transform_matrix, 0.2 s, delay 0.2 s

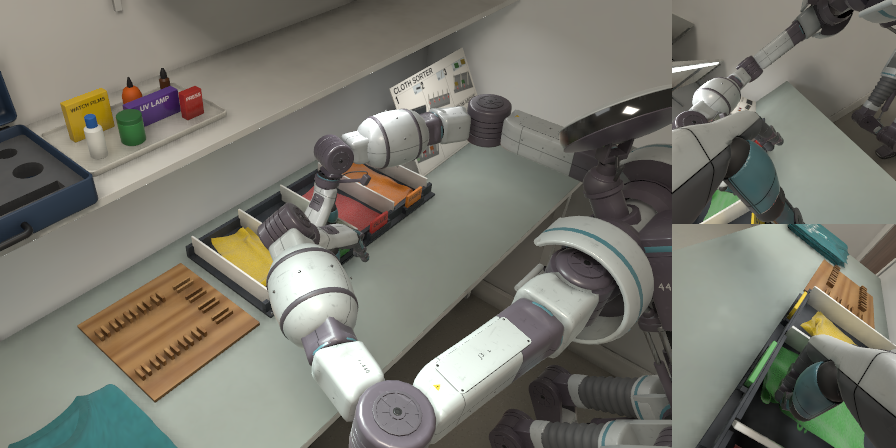R 742 199 32, 2 -33 -94, -3 94 -33, 0, tips 16 56 151, 28 61 154, 5 65 153. L 532 372 166, 0 -15 -99, -4 99 -15, 119, tips 21 14 152, 30 -129 154, 6 -130 155. Base. Camera -147 1130 1131, 53 -57 -63, -72 -69 2
right matrix: -0.999 -0.033 0.018 0.742 -0.037 0.944 -0.327 0.199 -0.006 -0.327 -0.945 0.032; gripper: 0.000; thumb: 0.016 0.056 0.151; index: 0.028 0.061 0.154; middle: 0.005 0.065 0.153
left matrix: -0.999 -0.044 0.005 0.532 -0.044 0.987 -0.154 0.372 0.002 -0.154 -0.988 0.166; gripper: 0.119; thumb: 0.021 0.014 0.152; index: 0.030 -0.129 0.154; middle: 0.006 -0.130 0.155
base: 0.000 0.000 0.000

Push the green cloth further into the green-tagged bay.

right matrix: -0.999 -0.035 0.015 0.740 -0.038 0.944 -0.327 0.199 -0.003 -0.327 -0.945 0.031; thumb: 0.024 0.076 0.143; index: 0.029 0.044 0.148; middle: 0.006 0.059 0.150
left matrix: -0.999 -0.044 0.005 0.532 -0.044 0.987 -0.153 0.372 0.002 -0.153 -0.988 0.166; thumb: 0.021 0.014 0.151; middle: 0.006 -0.130 0.154
